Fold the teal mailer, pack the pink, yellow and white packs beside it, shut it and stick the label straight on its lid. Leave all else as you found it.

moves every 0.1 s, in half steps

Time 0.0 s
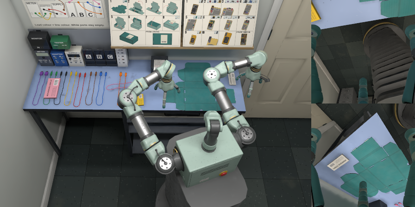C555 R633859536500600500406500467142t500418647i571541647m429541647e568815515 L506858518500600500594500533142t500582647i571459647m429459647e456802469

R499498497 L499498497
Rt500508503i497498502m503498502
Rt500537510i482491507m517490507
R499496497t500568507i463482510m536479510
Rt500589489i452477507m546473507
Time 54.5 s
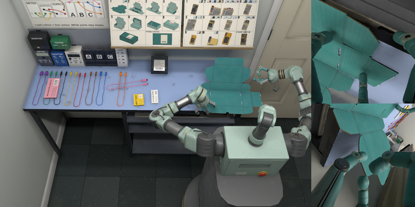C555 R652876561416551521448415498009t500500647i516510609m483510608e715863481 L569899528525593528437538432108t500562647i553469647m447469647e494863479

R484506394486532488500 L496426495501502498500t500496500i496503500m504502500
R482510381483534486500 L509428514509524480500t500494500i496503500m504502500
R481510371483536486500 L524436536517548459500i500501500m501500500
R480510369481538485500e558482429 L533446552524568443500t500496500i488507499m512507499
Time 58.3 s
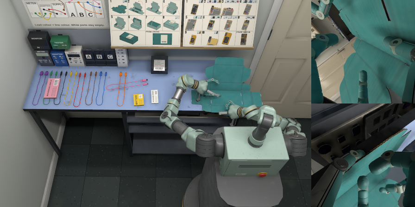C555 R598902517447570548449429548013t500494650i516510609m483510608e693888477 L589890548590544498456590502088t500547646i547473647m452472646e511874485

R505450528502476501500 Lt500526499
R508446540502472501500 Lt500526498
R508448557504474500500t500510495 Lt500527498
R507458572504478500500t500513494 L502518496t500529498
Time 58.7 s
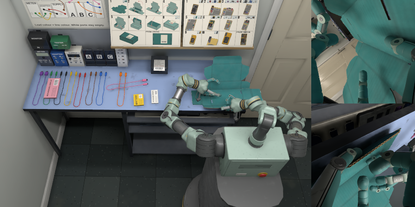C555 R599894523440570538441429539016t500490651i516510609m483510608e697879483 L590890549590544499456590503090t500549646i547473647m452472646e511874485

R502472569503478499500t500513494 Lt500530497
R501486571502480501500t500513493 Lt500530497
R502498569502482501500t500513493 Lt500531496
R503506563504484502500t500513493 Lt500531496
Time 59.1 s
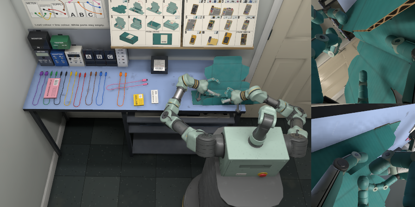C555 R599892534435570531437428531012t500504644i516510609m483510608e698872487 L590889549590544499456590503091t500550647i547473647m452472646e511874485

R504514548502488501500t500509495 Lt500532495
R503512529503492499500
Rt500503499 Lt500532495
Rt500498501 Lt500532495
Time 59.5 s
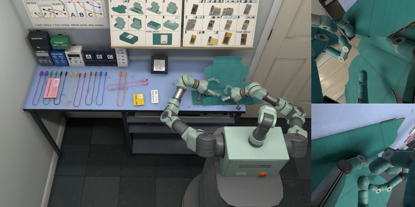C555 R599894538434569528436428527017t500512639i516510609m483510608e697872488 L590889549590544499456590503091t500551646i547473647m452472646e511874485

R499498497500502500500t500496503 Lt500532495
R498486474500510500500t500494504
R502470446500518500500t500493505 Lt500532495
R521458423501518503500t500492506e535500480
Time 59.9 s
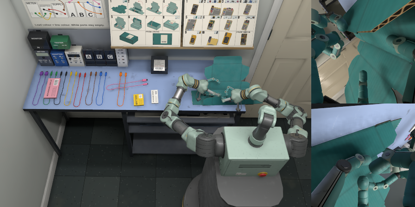C555 R600891533436569533438428531014t500507643i516510609m483510608e698872487 L590889549590544498456590503091t500551646i547473647m452472646e511874485

R547450416503512506500e561496467
R569448414504506509500t500493504e582490453 Lt500533494
R571448418504504509500t500494503e587482449
R550464441t500498501
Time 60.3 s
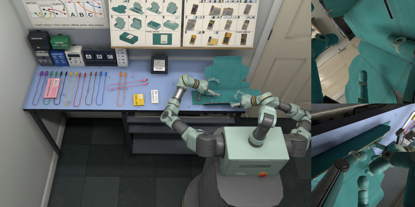C555 R611881518434565538444424532010t500499648i516510609m483510608e711870480 L590889549590544499456590503092t500552646i547473647m452472646e511874485

R522482471501500503500
Rt500501499
Rt500501499
Lt500532495
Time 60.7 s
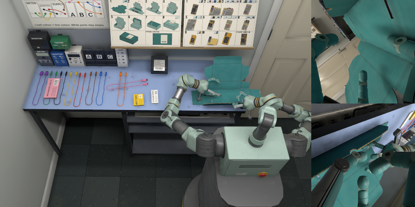C555 R613880516433564538444423532009t500500647i516510609m483510608e714869478 L591889549590544499456590503092t500552645i547473647m452472646e511873485

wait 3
R497498501
Lt500532496
hold
hold
Rt500496502i501500504m499500504
Rt500476507i509505521m492505521
Rt500452508i529517536m471517537
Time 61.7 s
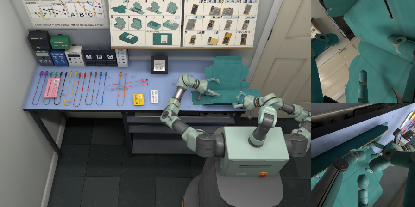C555 R612880516433564538444423532017t500492650i518511616m482510616e714869478 L590889549590544499456590503092t500552646i547473647m452472646e511873485

Rt500436501i543525532m457525533
Rt500445493i544525515m456525515 Lt500531495
Rt500465491
Ri513507498m487507498
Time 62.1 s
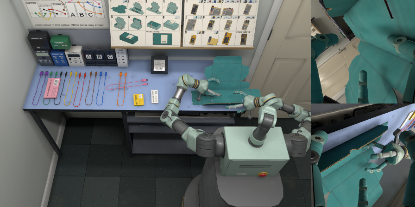C555 R612880516433564538444423532138t500423649i567538648m433538648e714869478 L590889549590544499456590503092t500552646i547473647m452472646e511873485

Rt500495498
hold
R500498500t500503500i498499500m502499500 L498524495496500503500
R523498499502492505500t500513500i490495500m510494500 L512524495497500523500
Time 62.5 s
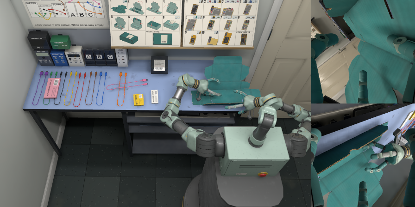C555 R612880516433564538444423532142t500419647i570540647m429540647e714869478 L590889549590544498456590503092t500552646i547473647m452472646e511873485

R552496496504480514500i490494500m510494500 L531524494498500551500
R580496495507472520500t500510500i491495500m510495500 L542526493497500573500
R589494495508468523500t500506500i492495500m508496500 L547528493499500581500
R592496497508468523500t500505500i496498500m504498500e572484412 L542534493501502582500
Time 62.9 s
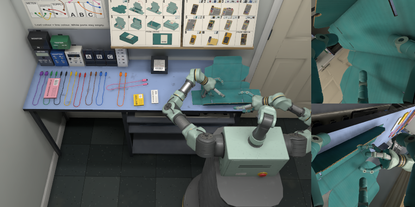C555 R624880515423556529448417521117t500433647i558533647m442533647e727866465 L596891548568574498427568504094t500555645i547473647m452472646e515861494

R589496500508470523500t500504500i496498500m503498500 L534540491502504581500t500527496
R585500507508470523500t500500501i492495501m508495501 L523544492501506578500t500524497
R579502518507472522500t500497500i499500500m501500500 L514546491501506573500t500521498
R574508526505472521500t500501500i496498500m504498500 L506548494503504563500t500518498
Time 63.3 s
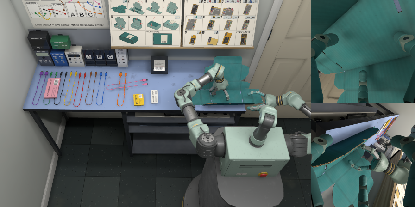C555 R640880516412544516457410509107t500435648i551530647m448530647e735865453 L602896547524597498403524509101t500565645i547473647m452472646e532845505

R570510531505474521500t500516500i482489499m518489499 L500546496505504550500t500511499
R549508524503480515500t500502500i500499500m501499500 L495536497504502531500t500504500
Rt500498499i507504499m493504499 Lt500498501
Lt500486503i493505501m507505501
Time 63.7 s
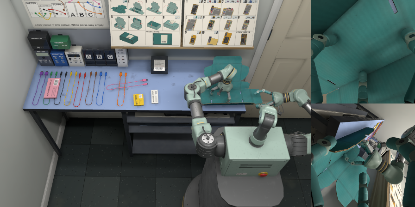C555 R650881520406534505466406502098t500440647i548527647m452528647e734867454 L602900547501600500401501511108t500574645i548471646m452471646e542840508

Rt500498499 Lt500474502i481512499m519512499
R498500499500500500500 Lt500467499i470519494m530519494
L495522497t500467498i468520493m531519493
Li486509497m512507497
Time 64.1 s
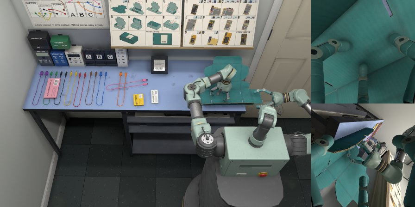C555 R649881520406534505466406502108t500438646i553531646m446531646e734868454 L600900548499600501401499510054t500553646i523487642m478487642e542839508

R500498500 Lt500502501i524486505m475486505
Lt500510501i529483506m471483506
Lt500512501i524486503m476486503
R500498500 Lt500509501i522487503m479487502
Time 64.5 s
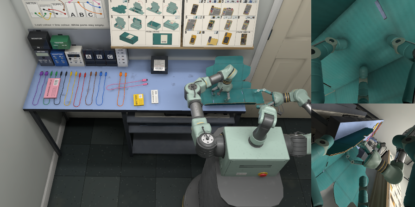C555 R650881520406534505466406502108t500438646i554531646m446531646e734868454 L601900548499600501401499510074t500553646i535481644m464479645e543839508

Lt500507501i521487502m481488501
R500498500 Li520488501m484490500
Lt500506500i519488500m489493499
Li518488500m496498500
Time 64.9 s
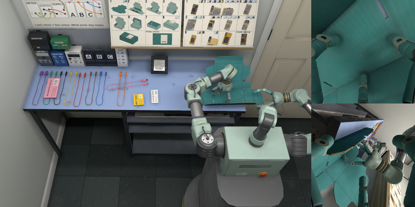C555 R650881520406534505466406502108t500438646i554531646m446531646e734868453 L602900548500600500401500510099t500555647i546474646m445468646e543839508

L495522493500500500500i516490500m505503501
R495500504t500497500i503501500m498501500 Lm508505501
R492508519 Li511493500m510506501
R486512531i502501500 Lt500503500i509494500m511507501
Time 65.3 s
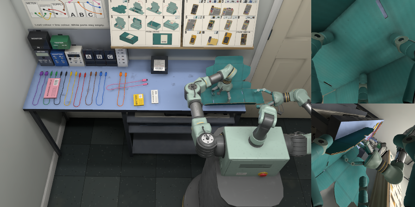C555 R650882522406534505466406502112t500436647i556532646m445532646e733868454 L601900548500600500401500510107t500557647i555468646m446468646e543839508

R470508534 L495522493t500502500i504497500m511507501
R463498535 Li502498501m510507501
R467486544 Lt500501500i501499501m511507501
R473480554 Li499500501m511507500
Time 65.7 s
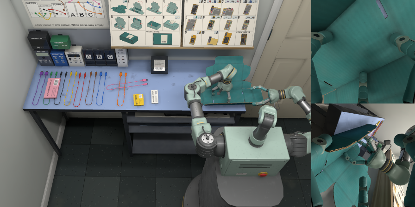C555 R645882528406534505466406502113t500435646i556532646m444532646e728870461 L601900548501600500401501511104t500558646i555468646m450471646e543839508

R468476555 Lt500499500i498501501
R456480544 Li496501501
R442484528t500501500 Lt500498500i495502501
R440492511 Li493503501
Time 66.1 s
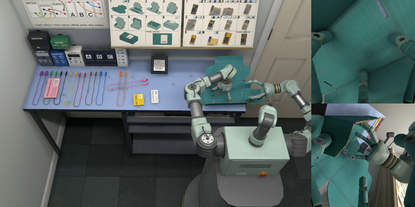C555 R638879537406534505466406502113t500434646i556532646m444532646e721870470 L602900548501600500401501511101t500558646i555468646m453474646e543839508

R441496496 Lt500497500i492504501
R453500491 Li491505501m506503501
R471500491 Lt500496500i489506501
R497498501502500501500t500502501 Lt500495501i488506501
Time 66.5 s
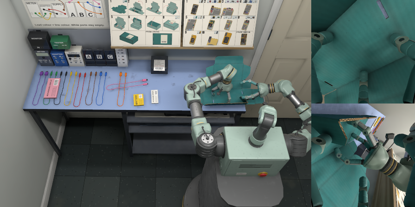C555 R630879536406534505466406502113t500435646i556532646m444532646e718871473 L602900547501600500401501511100t500557646i554468646m453474646e542840508

R535496514508498502500 Li487507501m507502502
R567494527522498505500 Lt500495501i486508501
R587496537547496509500 Lt500495500i486508500m507502501
R586502546563494514500t500499500 Lt500495500i487508500m506501501
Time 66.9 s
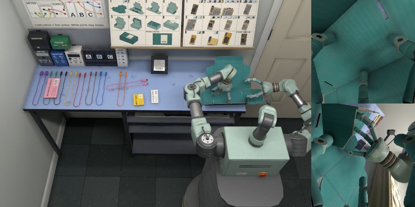C555 R639878540405531508468406489112t500436647i556532646m444532646e719872471 L601900547501600501401501511096t500556647i550470646m453474647e542840508

R578510562561494513500 Lt500494500i487508501
R565516578544496510500 Li489507501
R549520590524498506500
R531520594511500501500e424470586 Lm506500500
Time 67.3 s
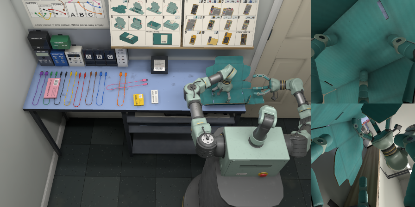C555 R652881553403521513476412460113t500436647i556532646m444532646e713874476 L601900547501600501401501510092t500553647i547472646m452474647e542840508

R501518582e414470583 Lt500497500
R474516561e420476568 Li490506501
R452508526
R447500492 Lt500498500i491506501
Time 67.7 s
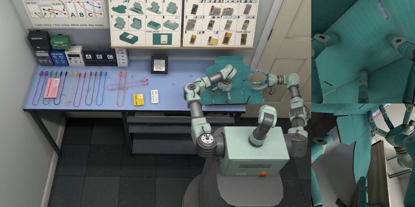C555 R650884565403521513476412459113t500435647i556532646m444532646e700870487 L601900547501600500401501510092t500553646i547472646m453473647e542840508

R461492459 Lm506499501
R476484439 Lt500499500
R476476435
R461474441
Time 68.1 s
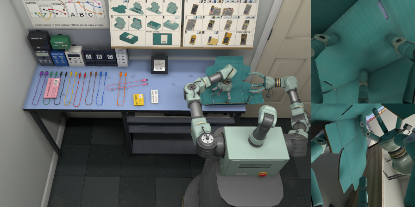C555 R645882557403522514475413459113t500435647i556532646m444532646e705878479 L601900547501600500401501510092t500553646i547473646m453474647e542840508

R445478459t500500499 Lt500500501
R438486476t500501499
R437494495 Lm506498500
R445498505
